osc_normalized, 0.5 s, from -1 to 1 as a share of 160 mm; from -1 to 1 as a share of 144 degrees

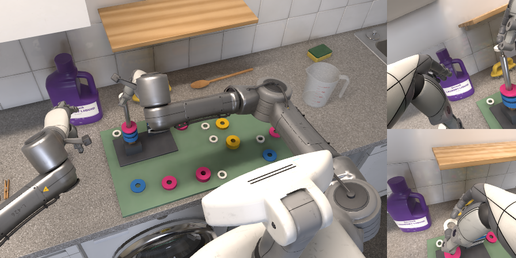R 696 82 280, 33 47 -82, 82 -57 0, 12, tips 17 32 123, 18 71 124, 7 49 68, -11 47 60. L 652 237 246, 32 -28 -91, -94 5 -34, 104, tips 9 10 133, 25 -112 135, 6 -113 135, -11 -113 131. Camera -78 221 1054, 57 -28 -77, -41 -91 3

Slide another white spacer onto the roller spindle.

[-0.010, 0.006, -0.365, 0.003, 0.000, 0.000, 1.00, 0.000, 0.000, 0.000, 0.000, 0.000, 0.000, 0.000, 0.000, 0.000, 0.000, 0.000, 0.000, 0.000, 0.000, 0.000, 0.000, 0.000, 0.000, -1.00, 0.000, 0.000, 0.000, 0.000, 0.000, 0.000, 0.000, 0.000, 0.000, 0.000, 0.000, 0.000]
